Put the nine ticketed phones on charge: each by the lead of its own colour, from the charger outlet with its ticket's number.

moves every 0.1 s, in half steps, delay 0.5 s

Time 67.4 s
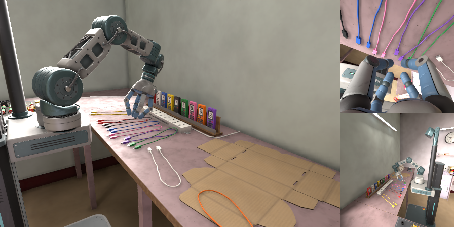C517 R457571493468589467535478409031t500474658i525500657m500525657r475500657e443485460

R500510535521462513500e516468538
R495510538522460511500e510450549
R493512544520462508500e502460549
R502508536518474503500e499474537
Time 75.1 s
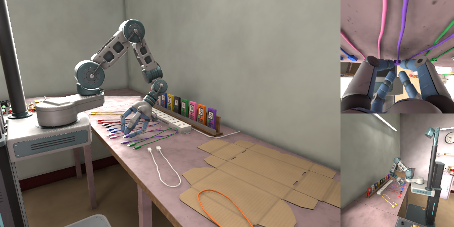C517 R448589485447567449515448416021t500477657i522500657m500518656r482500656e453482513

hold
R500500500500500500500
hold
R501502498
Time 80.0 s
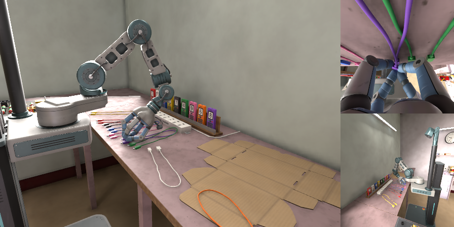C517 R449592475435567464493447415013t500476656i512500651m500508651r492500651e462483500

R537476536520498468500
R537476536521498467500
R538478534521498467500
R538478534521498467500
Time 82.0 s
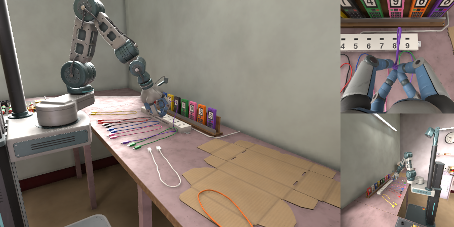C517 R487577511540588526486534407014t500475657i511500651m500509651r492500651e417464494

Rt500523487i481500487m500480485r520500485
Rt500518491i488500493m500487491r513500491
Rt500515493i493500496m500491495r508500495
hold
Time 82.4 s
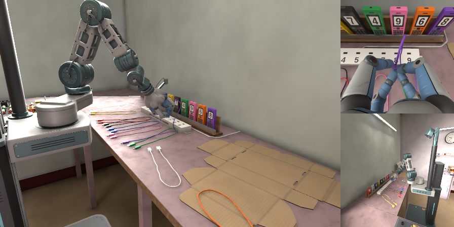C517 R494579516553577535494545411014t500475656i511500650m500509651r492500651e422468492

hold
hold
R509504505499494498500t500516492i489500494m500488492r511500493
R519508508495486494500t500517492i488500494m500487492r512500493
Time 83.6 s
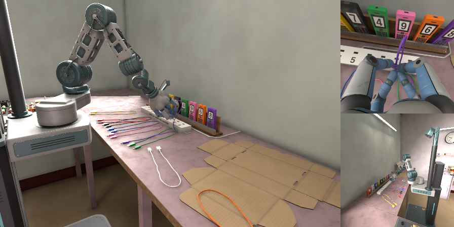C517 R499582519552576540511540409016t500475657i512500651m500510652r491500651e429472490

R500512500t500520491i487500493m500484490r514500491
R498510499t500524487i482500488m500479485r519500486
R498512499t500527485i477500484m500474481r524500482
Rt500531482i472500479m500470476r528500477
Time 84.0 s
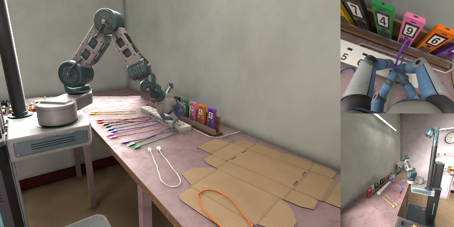C517 R505585521549575544527535410015t500475656i511500650m500509651r492500651e436476489

R498510499t500534479i469500475m500467471r532500472
Rt500537476i466500470m500464466r535500467
hold
hold
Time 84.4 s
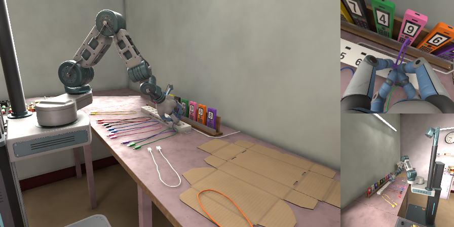C517 R505587521550574545528535411016t500475657i511500651m500510652r492500651e438477489

R500506500
R500504500
R501500502
R503496503
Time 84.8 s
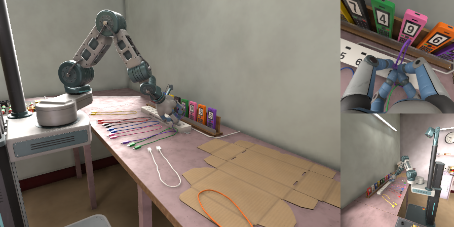C517 R505587521550574545528535411014t500475656i510500650m500509651r492500651e438478488

R505498504
R505502504t500532480i471500478m500468473r530500474
R504508501t500528484i477500484m500474480r524500481
R502512501t500527485i478500485m500475481r523500482
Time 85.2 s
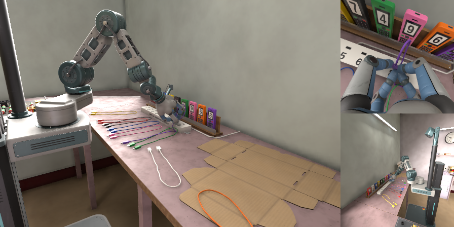C517 R505587521549574545528535411014t500475656i510500650m500509651r493500651e438477489

R500514500t500531482i474500480m500471476r528500477
R500516500t500534479i470500475m500467471r531500472
Rt500537475i466500470m500463465r535500466
Rr535500467
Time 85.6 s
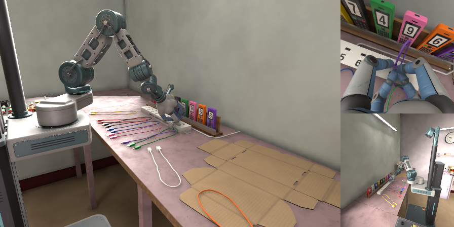C517 R506586522549575544528535410015t500475656i510500650m500509652r493500651e438477489

hold
Rt500536476i467500471
hold
R500508500
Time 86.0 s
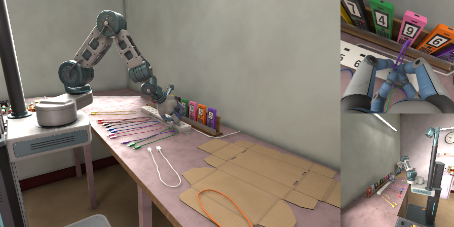C517 R506587522550574545528535411015t500475656i510500650m500509652r493500651e439478489

R500502500
R501498498496496501500
R499496498496490499500
R501502496t500535478i469500474m500466469r532500470
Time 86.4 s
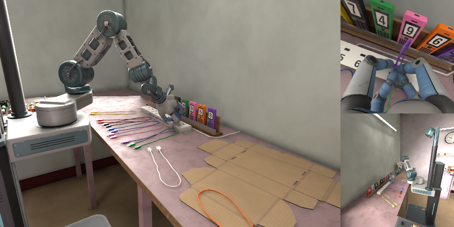C517 R506587522550574545528535411014t500475656i510500650m500509652r493500651e439478489

R501508496501496498500t500530482i474500481m500471476r527500477
R500512500t500527485i478500485m500475481r523500482
R500516500t500530482i474500481m500471476r527500477
Rt500534479i470500476m500467471r531500472
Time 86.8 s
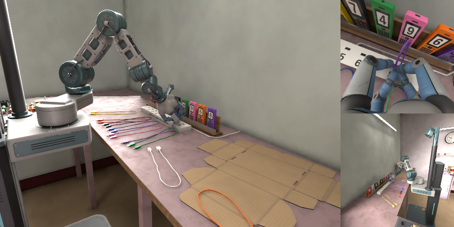C517 R506586522548575545530534411014t500475656i510500649m500509652r493500651e438477489

Rt500537475i466500470m500463465r534500467
hold
Rt500536476i467500471
hold
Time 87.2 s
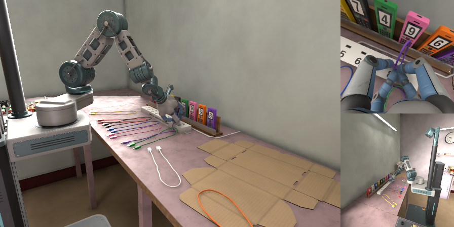C517 R506587522548574547533534412015t500475656i510500650m500509652r493500651e440478488

R500508500
R500502500
R502498501498500501500
R504494501498498501500
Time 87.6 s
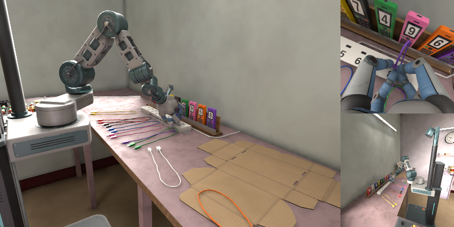C517 R506587521548574547533534412014t500475656i510500649m500509652r493500651e440478487

R507494504498496499500t500535477i469500474m500465468r532500470
R507498504t500530482i475500481m500471476r527500477
R503506503t500527485i479500485m500475481r523500482
R502512501
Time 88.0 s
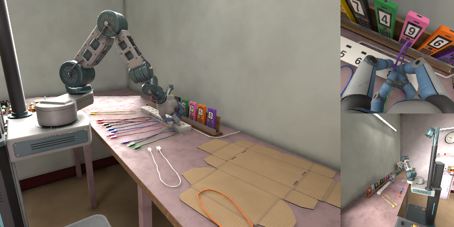C517 R506587522548574547533534412015t500475656i509500649m500509652r493500651e440478487

R500514500i478500485
R500514500t500529484i476500483m500472478r525500480
R500514500t500532480i472500478m500468473r529500475
R500514500498500501500t500535477i468500473m500465468r533500470
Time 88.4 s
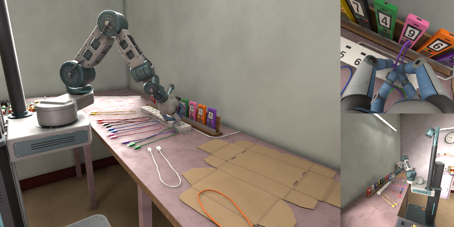C517 R507586522547575547535533412015t500475656i510500649m500509652r493500651e440478488

Rt500537475i467500471m500463465r534500467
hold
hold
R500506500
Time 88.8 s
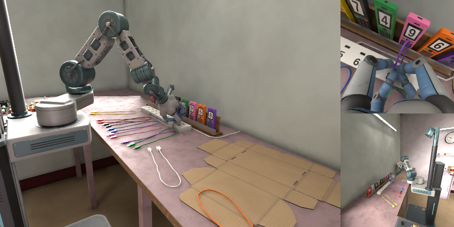C517 R507587522548574548535533413015t500475656i510500650m500509652r493500651e441479488

R500498500
R498496499
R496494501
R496500501500502500500t500532480i472500478m500468472r530500474
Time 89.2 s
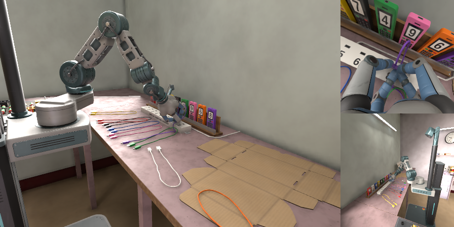C517 R507587522548574547535533413015t500475656i509500649m500509652r493500651e441479488

R496510501t500528484i478500484m500474479r524500481e499508502
R498514499t500527485i479500486m500475481r523500482
R498514499t500529483i476500483m500472478r525500480
R500514500499500502500t500532481i472500479m500468473r529500475
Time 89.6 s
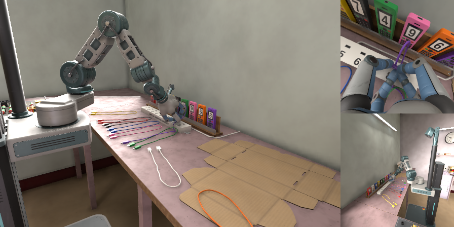C517 R507586522547575547535533412015t500475656i509500649m500509652r493500651e440478488

Rt500535477i469500474m500465468r533500470
Rt500537475i467500471m500463465r534500467
hold
hold
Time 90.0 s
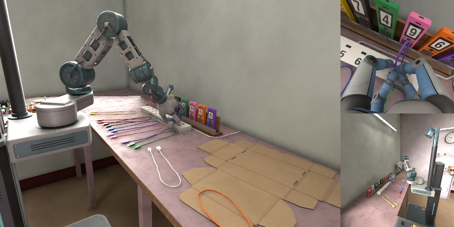C517 R506587522548574547535533412015t500475656i510500649m500510652r493500651e439479488

R500504500
R501498498
R503494497
R504494495
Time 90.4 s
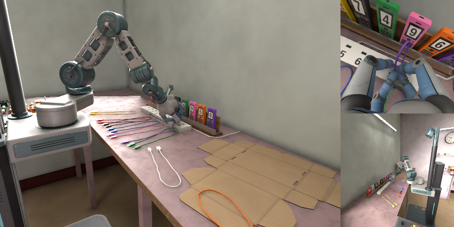C517 R506587522548574547535533412015t500475656i509500649m500509652r493500651e440479488

R504500495t500532480i472500478m500468472r529500474
R503508497t500528484i478500485m500474479r524500481
R502512499t500527485i479500486m500474480r523500482
R501514498t500529484i477500484m500472478r525500480
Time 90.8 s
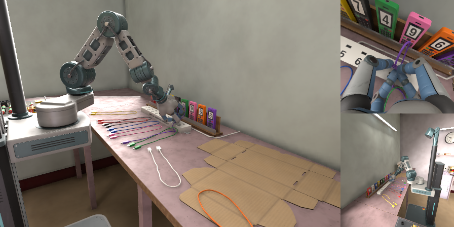C517 R506587522547575547534533412015t500475656i509500649m500509652r493500650e439478488

Rt500532480i472500479m500468473r529500475
R500514500t500535477i469500474m500465468r533500470
Rt500537475i467500471m500463465r534500467
hold
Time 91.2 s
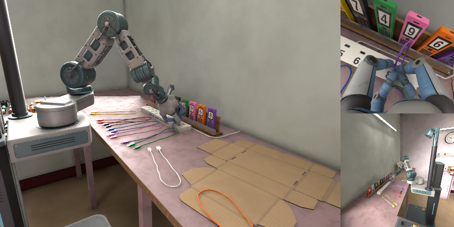C517 R507587521547575547534533412015t500475656i510500649m500510652r493500651e440478488

Ri468500472
hold
R500508500
R500500500
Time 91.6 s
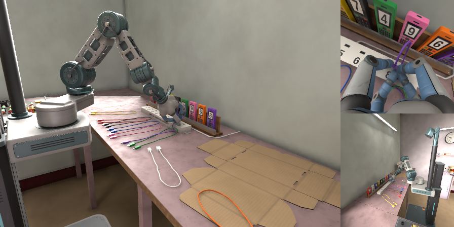C517 R507587521548574547535533412015t500475656i509500649m500510652r493500651e440479487

R500496500
R498494499
R494494498500498500500t500532480i472500478m500468472r529500474
R492500498t500528484i478500485m500473479r524500481
R494508498t500527485i479500486m500474480r523500482
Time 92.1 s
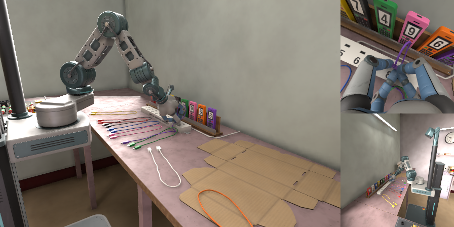C517 R507587521548574547535533412015t500475656i509500649m500509652r493500650e440479487

R498512499
R500512500
R500514500t500531482i474500481m500470475r527500477
R500516500t500534478i470500476m500466470r531500472
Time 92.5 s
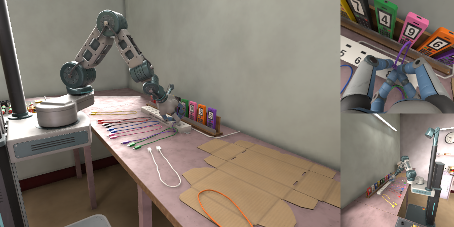C517 R506586521547575547535533412015t500475656i509500649m500509652r493500650e439478488

Rt500537475i467500471m500463464r534500467
Rm500463465
R500514500i468500472
R500512500t500536476r534500468
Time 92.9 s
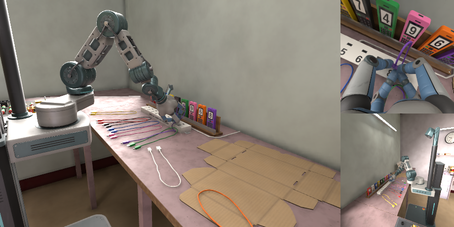C517 R506587521547574547535533413016t500475657i510500649m500510652r493500651e440478487

R500506500
R499500502
R501496502
R503494505
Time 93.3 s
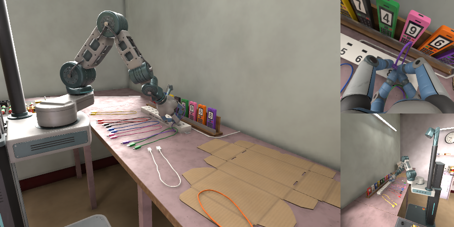C517 R505587521547574548536534413015t500475656i509500649m500509652r493500650e440479487

R503500505t500532480i472500479m500468472r529500475
R501510502t500528484i478500485m500473479r523500481
R500514500t500527485i479500486m500474480r523500482
R498514499t500529483i477500483m500472477r525500480
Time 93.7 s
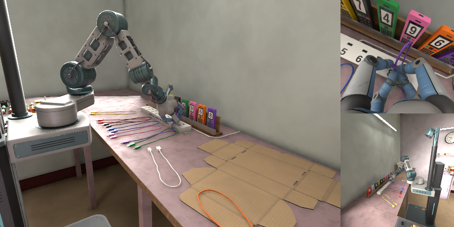C517 R505587521547574548535534413015t500475656i509500649m500510652r493500650e439478487

R500514500t500532480i473500479m500468472r529500475
R500514500t500535477i469500474m500464467r532500470
Rt500537476i467500472m500463465r534500468
hold
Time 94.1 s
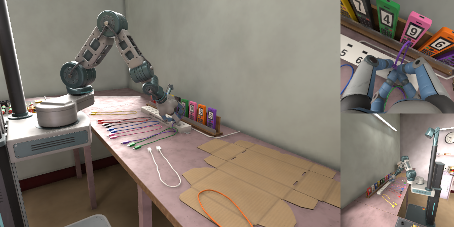C517 R506587522547575547535533412015t500475656i509500649m500510652r493500650e440478488

Ri468500472
R500506500
R500498500
R502494499
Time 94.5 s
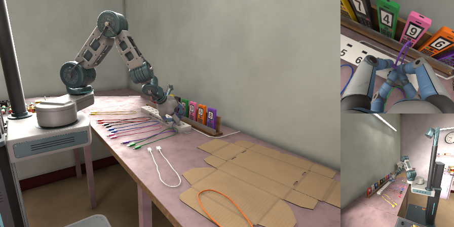C517 R506587522547574548535534413015t500475656i509500649m500510652r493500650e440478487

R504494495
R504502495t500532480i472500479m500468472r529500475
R503510497t500528484i478500485m500473479r523500481
R501514498t500527485i479500486m500474480r523500482
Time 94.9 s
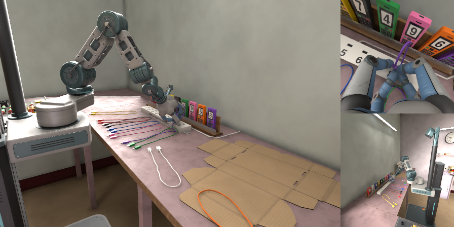C517 R506587522547574548535534413015t500475656i509500649m500510652r493500650e440478487

R501514498t500529483i477500483m500472477r525500480
R500514500t500532480i473500479m500468472r529500475
R500514500t500535477i469500474m500464467r532500470
Rt500537476i468500472m500463465r534500468
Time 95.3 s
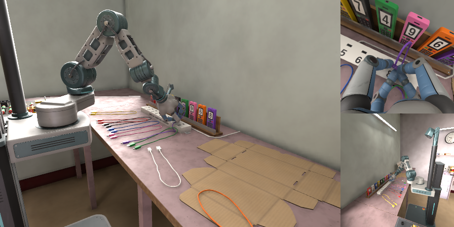C517 R506586521547575547535533412015t500475656i509500649m500510652r493500650e440478487

hold
R500512500
R500506500
R500500500
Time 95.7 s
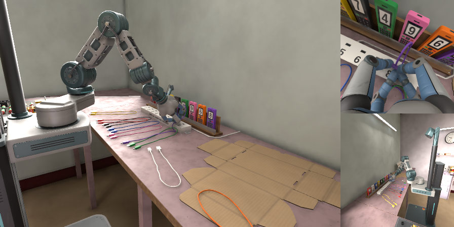C517 R506587521547574548535534413015t500475656i509500649m500510652r493500650e441479487

R501496502
R503492505
R502494509t500532480i473500479m500467472r529500475
R502500509t500528484i478500485m500473479r523500481
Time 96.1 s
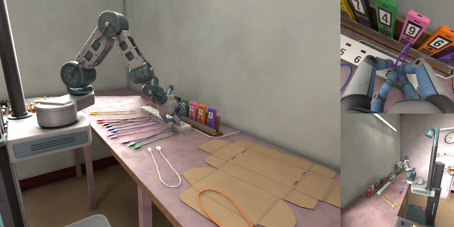C517 R506587521547574548535534413015t500475656i509500649m500510652r493500650e441479487

R502506507t500527485i479500486m500474480r522500483
R501512502
R500514500
R501512498t500529483i477500483m500472477r525500480
